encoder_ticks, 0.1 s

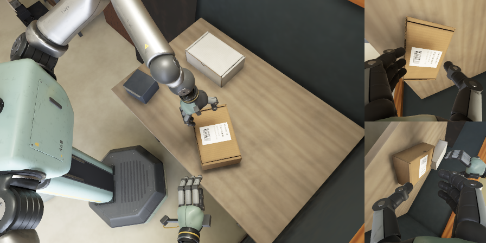R joints 88 80 -105 113 -22 33 41, 508 -208 191, 24 87 -43, -23 48 84, 49, tips 0 -34 145, 23 33 146, 0 33 147, -23 33 146. L joints 119 14 -117 99 -66 11 4, 570 47 196, 23 1 -97, 96 17 22, 74, tips 0 46 145, 23 -45 147, 0 -46 147, -23 -46 147. Torso joints 734. Base. Camera 534 -319 967, -5 41 -91, 99 -13 -11
3048,2960,857,3339,1802,2424,2515,49,0,-34,145,23,33,146,0,33,147,-23,33,146,3400,2206,721,3174,1299,2178,2090,74,0,46,145,23,-45,147,0,-46,147,-23,-46,147,734,0,0,2048

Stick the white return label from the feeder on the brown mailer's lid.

3046,2960,856,3336,1804,2426,2513,70,0,-47,145,23,46,146,0,45,147,-23,45,146,3446,2290,742,3251,1262,2228,2147,75,0,47,145,23,-45,147,0,-46,147,-23,-45,147,735,0,0,2048
